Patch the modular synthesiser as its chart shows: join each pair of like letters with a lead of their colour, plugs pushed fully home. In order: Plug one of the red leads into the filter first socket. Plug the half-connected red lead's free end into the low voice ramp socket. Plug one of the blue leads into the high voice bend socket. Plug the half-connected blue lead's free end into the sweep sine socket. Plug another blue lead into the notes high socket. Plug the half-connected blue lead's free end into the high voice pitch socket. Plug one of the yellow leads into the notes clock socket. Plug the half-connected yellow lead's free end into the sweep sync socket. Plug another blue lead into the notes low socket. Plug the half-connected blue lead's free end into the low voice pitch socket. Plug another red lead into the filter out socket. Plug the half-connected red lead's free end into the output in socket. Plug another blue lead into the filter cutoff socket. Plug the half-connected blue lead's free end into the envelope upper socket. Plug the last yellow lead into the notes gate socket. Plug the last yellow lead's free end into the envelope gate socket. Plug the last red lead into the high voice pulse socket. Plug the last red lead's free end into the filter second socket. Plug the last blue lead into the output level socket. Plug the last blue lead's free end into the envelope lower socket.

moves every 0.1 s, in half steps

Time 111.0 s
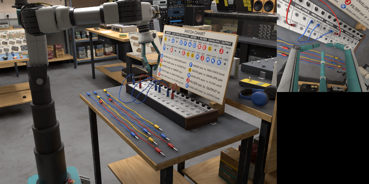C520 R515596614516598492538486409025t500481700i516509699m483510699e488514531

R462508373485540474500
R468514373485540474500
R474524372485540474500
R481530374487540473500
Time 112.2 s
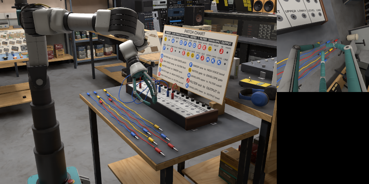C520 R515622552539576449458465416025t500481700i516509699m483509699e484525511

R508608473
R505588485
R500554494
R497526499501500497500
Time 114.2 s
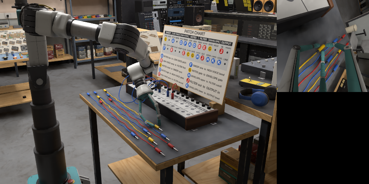C520 R519645546533573440443466426025t500481700i516509699m483509699e485539519

R501510504
R499510503
R498508501t500503500i498499500m502499500
R495506498t500505500i496498500m503497500
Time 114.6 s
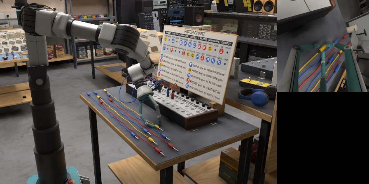C520 R519647547534573441443466426024t500483699i516509699m485511699e485540519

R494506496
Rt500504500i496498500
Rt500504500i496498500m501496501
Rt500500501m501496501
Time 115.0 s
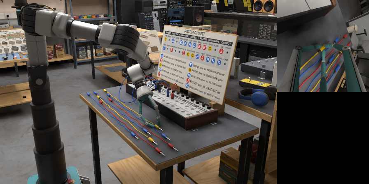C520 R519647547533573441443466425014t500488699i511506699m489510699e485540519

Ri496498500m497499501
Rt500498500i496498500
Ri496498500
Rt500505499i496497499m503495499
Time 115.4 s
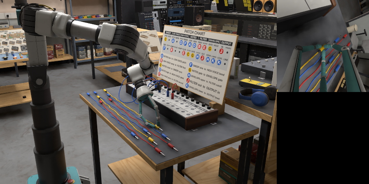C520 R519647547534573441443466425013t500487700i509505700m488510699e485540519

Ri496497498m504495499
R497502497t500508498i493496497m507493498
R497498497i492495496m508493497
R497494497t500507497i492495497
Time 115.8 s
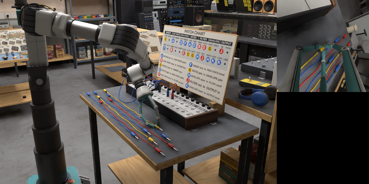C520 R519647547534573441443466425010t500490699i508505699m489509699e485540519

R499488496
R496476501
R491458510
R487436520503500503500
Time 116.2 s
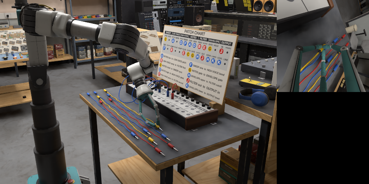C520 R518644547534573441443466425007t500490699i505503698m489509699e485538518

R484412530514502507500
R482396535524502512500
R482388535533504517500
R483390537541504520500
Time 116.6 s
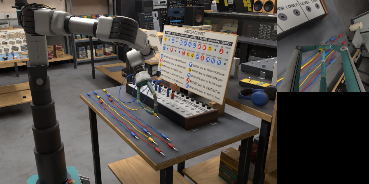C520 R516629552529581449444471422006t500491699i504502698m489509699e483530511

R484392541543504521500e469450424
R485396543544502523500e468458431
R485400549544502523500e470464437
R487404553544502523500
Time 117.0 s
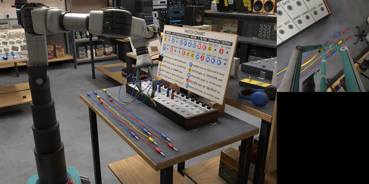C520 R513613561516594471445484418006t500491699i504502698m489509699e478522499

R490410560546504522500
R493416568546504522500
R496426575546504522500
R501438584546504522500
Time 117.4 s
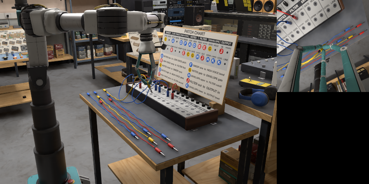C520 R511600573503600497445499417006t500491699i504502698m489509699e475520494

R508450589546504522500
R514462594546504522500
R523472594546504522500
R532486595546504522500
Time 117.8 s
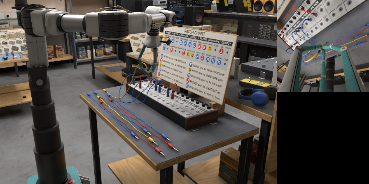C520 R512593590490597522442513419006t500491699i504502698m489509699e477523496

R537500593546504522500
R540520589546502522500
R540548579545504521500
R534576564539504517500e504576531
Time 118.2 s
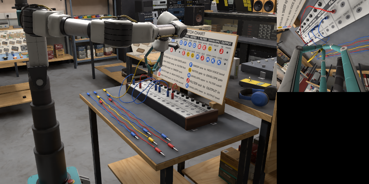C520 R518595607478586546439524425006t500491699i504502698m489509699e480532502

R522604545526504511500e501572530
R513612527
R503604514
R499580507
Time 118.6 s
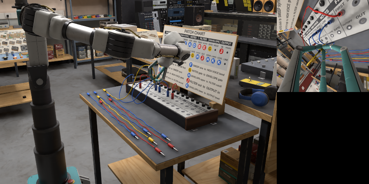C520 R522612613474579556436529429006t500491699i504502698m490509699e480543507

R496546501
R496520501501500497500
hold
Rm507492497
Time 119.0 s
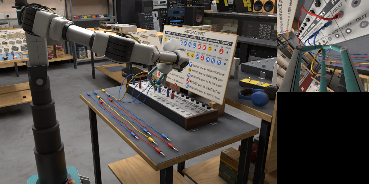C520 R522618613475579556436530429006t500491699i504502697m490509699e479546508

hold
hold
hold
hold
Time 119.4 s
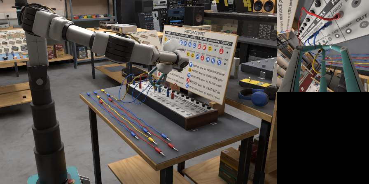C520 R522618613475579556436530429006t500491699i504502697m490509699e479546508

R496498501
hold
hold
R497510499
